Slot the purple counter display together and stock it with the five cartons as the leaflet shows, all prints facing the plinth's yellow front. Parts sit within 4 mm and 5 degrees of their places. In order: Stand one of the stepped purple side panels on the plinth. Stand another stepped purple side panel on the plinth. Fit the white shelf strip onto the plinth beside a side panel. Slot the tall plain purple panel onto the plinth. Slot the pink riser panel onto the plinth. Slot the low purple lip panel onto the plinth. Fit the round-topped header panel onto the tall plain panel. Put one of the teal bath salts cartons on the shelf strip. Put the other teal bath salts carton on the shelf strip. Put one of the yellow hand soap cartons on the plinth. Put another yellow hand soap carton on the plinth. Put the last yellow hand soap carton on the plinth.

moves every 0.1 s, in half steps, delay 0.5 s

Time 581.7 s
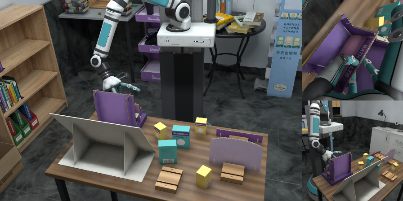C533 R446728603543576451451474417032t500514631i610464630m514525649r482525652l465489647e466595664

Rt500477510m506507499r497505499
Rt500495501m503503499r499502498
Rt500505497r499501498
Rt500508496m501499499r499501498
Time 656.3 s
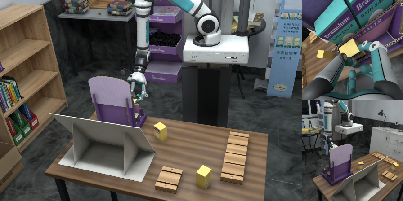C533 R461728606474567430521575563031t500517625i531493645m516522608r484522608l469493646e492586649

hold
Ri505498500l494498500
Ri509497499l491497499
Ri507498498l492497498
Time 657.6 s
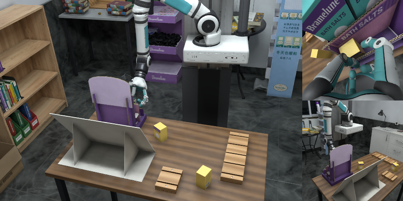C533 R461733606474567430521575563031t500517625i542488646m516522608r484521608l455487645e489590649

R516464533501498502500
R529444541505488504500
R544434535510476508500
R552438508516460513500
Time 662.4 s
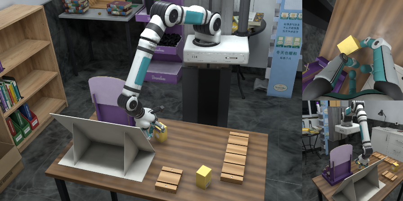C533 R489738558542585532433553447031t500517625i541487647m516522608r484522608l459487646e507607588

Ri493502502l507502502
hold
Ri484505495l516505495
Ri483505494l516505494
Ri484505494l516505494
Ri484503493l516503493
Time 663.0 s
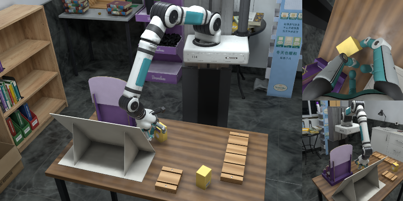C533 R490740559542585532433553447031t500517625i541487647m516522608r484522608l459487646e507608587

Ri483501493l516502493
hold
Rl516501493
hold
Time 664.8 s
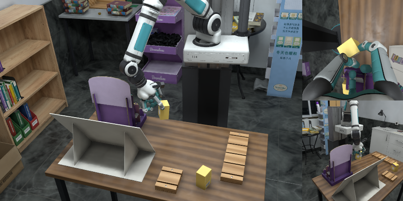C533 R496710576550587502414550496031t500517625i531492646m516522608r484522608l469493645e514576612

R456492577499566498500
R452494578498566501500
R447496578500566503500
R442496577500566503500
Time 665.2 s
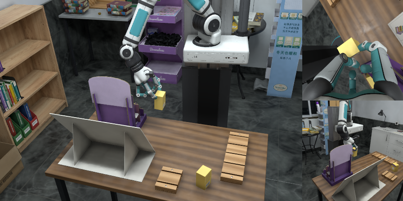C533 R491706589547586479421552532031t500517625i531492646m516522608r484522608l469493645e515570625

R438498575500566503500
R427500573498566504500
R419504573497564502500
R409510573494564499500
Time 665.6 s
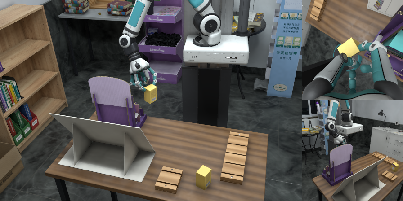C533 R479704606529585456450553568031t500517625i531492646m516522608r484522608l469493645e515566642

R403516567492564499500
R404532545489556498500
R417546517488542496500
R447546491493524497500
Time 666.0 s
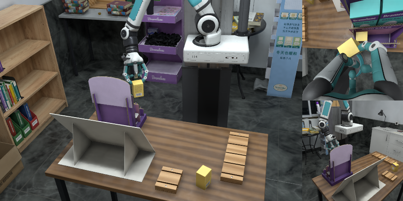C533 R465705620507584446482554582031t500517625i531492646m516522608r484522608l469493645e516566650

R477536477
R495518479500502503500
hold
hold
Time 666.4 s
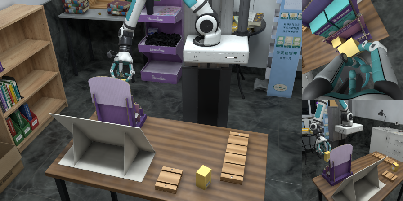C533 R442711632483580442522560577031t500517625i531492646m516522608r484522608l469493645e505574659

hold
R502500499
hold
R500502493
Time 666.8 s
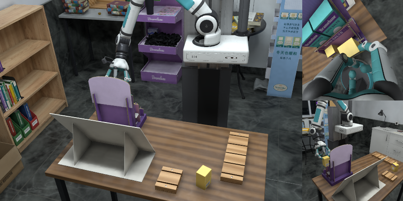C533 R439716629481579442525561575031t500517625i531492646m516522608r484522608l469493645e500578658

R499506481500502503500
R495508469
R490506458
R486502451
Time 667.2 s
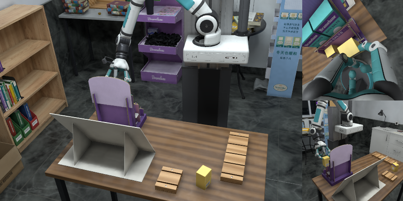C533 R439717629481579442525561575031t500517625i531492646m516522608r484522608l469493645e500578658

R486502449
R489510459
R495520479
R500530497
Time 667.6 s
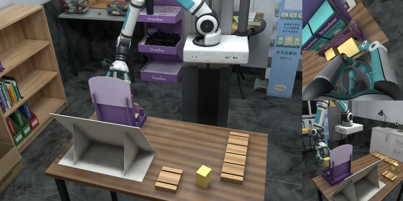C533 R437718623479579442525562575031t500517625i531492646m516522608r484522608l469493645e498580655

R502534503
R503538500
R502540499
R503532500
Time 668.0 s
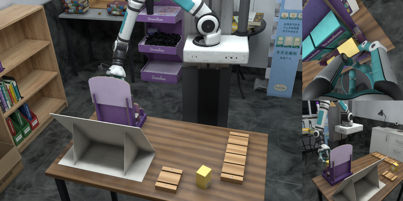C533 R434720615480579442525561575031t500517625i531492646m516522608r484522608l469493645e497581650

R503520500
R503508500
hold
hold
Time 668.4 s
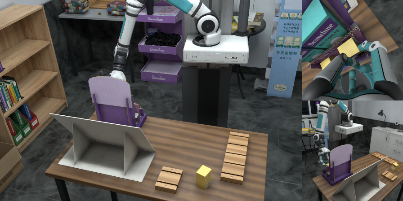C533 R434730615480579442525562575031t500517625i531492646m516522608r484522608l469493645e491588650

R503496500
R503492500
hold
R501496502
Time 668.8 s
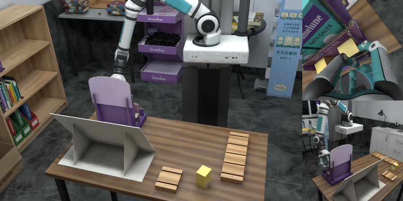C533 R434733615479579442525562575031t500517625i531492646m516522608r484522608l469492645e489590650

R501502502
R501504502
hold
R503500500
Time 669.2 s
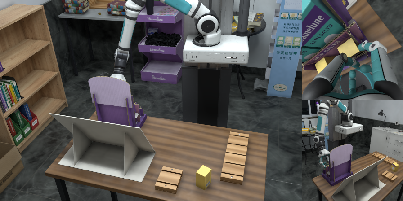C533 R435732615479579442525562575031t500517625i531492646m516522608r484522608l469493645e490590650

hold
hold
Ri505498500l495498500
Ri509497499l491497499
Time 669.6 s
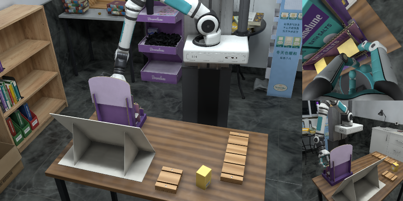C533 R435733616479579442525562575031t500517625i531492646m516522608r484522608l469492645e489590651

Ri508498498l492498498
Ri510497499l490497499
Ri505498501l495497501
Ri502498502l498498503
Ri499499502l501499503
hold
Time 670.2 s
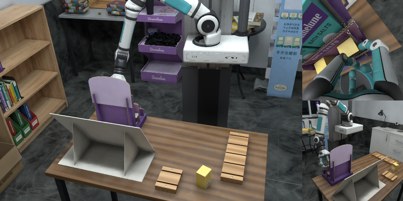C533 R435733616479579442525562575031t500517625i536490645m516522608r484522608l464490644e489591651

hold
Rl501499500
hold
R503498498
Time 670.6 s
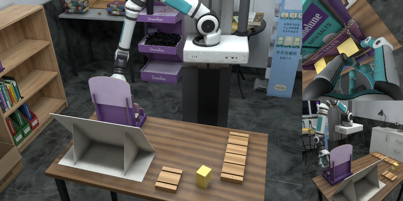C533 R435733616479579442525562575031t500517625i542487646m516522608r484522608l457487646e489591651

hold
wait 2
R506480513
R516460526501498502500
R541440530503486508500
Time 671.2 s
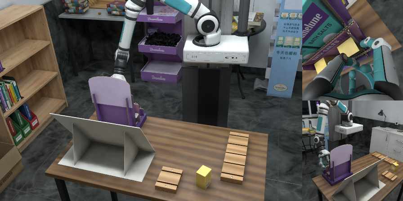C533 R435733615479579442525562575031t500517625i541487647m516522608r484522608l459486647e489591651

R568432521505472514500
R587440495505456521500
R596456470506444525500
R596470453507438527500
R590476447505438528500
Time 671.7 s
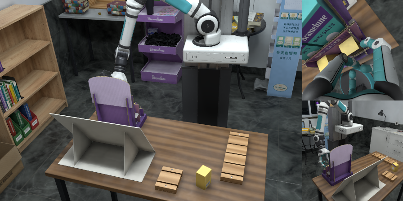C533 R437727619479579442523562575031t500517625i541487647m516522608r484522608l459486647e495584653

R582480443502438528500
R575482440502438528500
R567484436499438527500
R562488435497438527500
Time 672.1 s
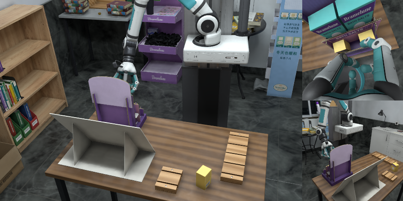C533 R453717618485578440492560580031t500517625i541487647m516522608r484522608l459486647e504575653

R556490434497438527500
R552492432495438528500
R550494429491438528500
R549496427489440530500
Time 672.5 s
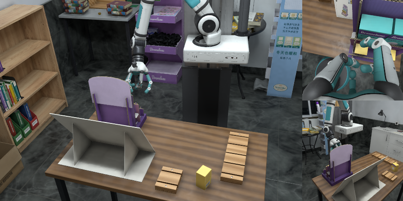C533 R473712604498579438441549564031t500517625i541487647m516522608r484522608l459486647e512568644

R543496426488440528500
R542498424488440528500
R540500424486442529500
R538502425483442529500
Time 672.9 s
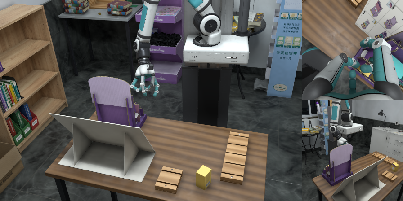C533 R485710589510578438410534528031t500517625i541487647m516522608r484522608l459486647e515567636

R535502424483442529500
R534504423483442529500
R534506420481442528500
R533508418481442528500
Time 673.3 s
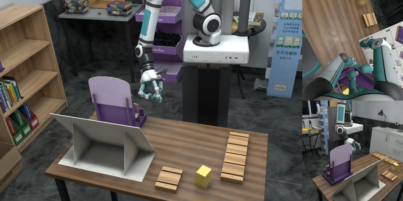C533 R495710573522576438402514482031t500517625i541487647m516522608r484522608l459486647e516569626

R533508418479442529500
R535510417479442529500
R537512416476444529500
R537510416476444529500
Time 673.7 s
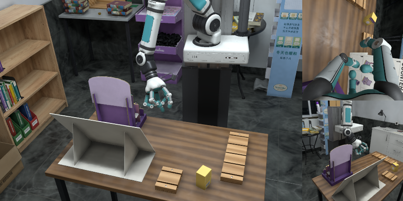C533 R501711558530575441416492447031t500517625i541487647m516522608r484522608l459486647e517571619

R537510416476446529500
R537512413473446528500
R538514410472446527500
R538514410472446527500
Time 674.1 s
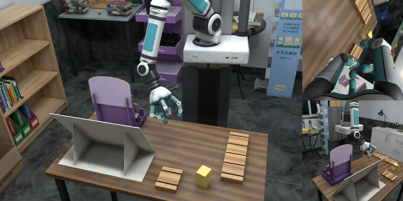C533 R510713538541574446455465418031t500517625i541487647m516522608r484522608l459486647e519578604

R539516412472446529500
R540520411471446528500
R546532409473450524500
R550542414476458522500
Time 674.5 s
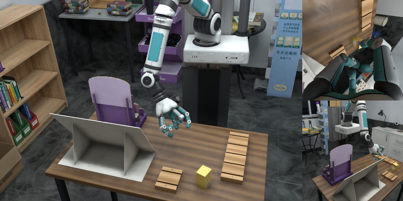C533 R517716522546574450495446416031t500517625i541487647m516522608r484522608l459486647e521583596

R544544438485476513500
R534538464493492505500
R517522486
hold
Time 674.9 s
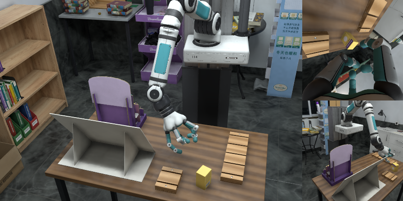C533 R527721499551574456543433439031t500517625i541487647m516522608r484522608l459486647e526597581

hold
hold
hold
R500498503
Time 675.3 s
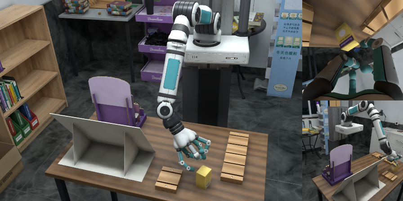C533 R536730487552574458557433453031t500517625i541487647m516522608r484522608l459486647e529606574

R498498504
R496498505
hold
hold
hold
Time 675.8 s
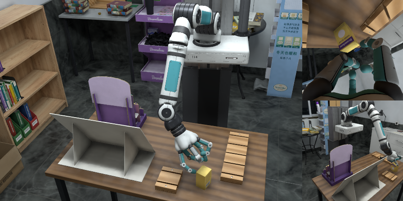C533 R536730487552574457557433453031t500517625i541487647m516522608r484522608l459486647e529606574

R504504499498500501500
R509510496
R513518491
R515522487
R515520490
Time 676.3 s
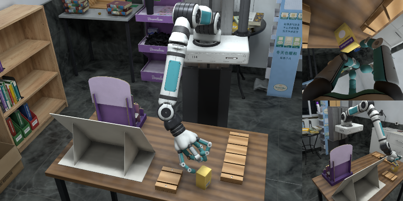C533 R535730488552574457557433453031t500517625i541487647m516522608r484522608l459486647e529606574

R513514494
hold
hold
hold
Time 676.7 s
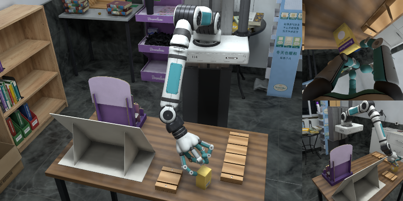C533 R537733486552574457557433453031t500517625i541487647m516522608r484522608l459486647e530608573

R498498501i493502502l507503502
hold
Ri484505495l516505495
Ri483505494l516505494
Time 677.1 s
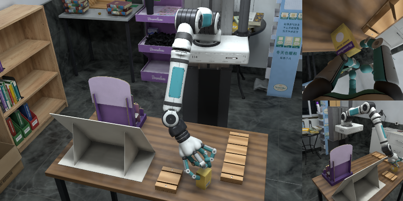C533 R539736484552574457557433453031t500517625i541487647m516522608r484522608l459486647e531611571

Ri484505494l516505494
Ri484503493l516504493
Ri484502493
Rl516502493
hold
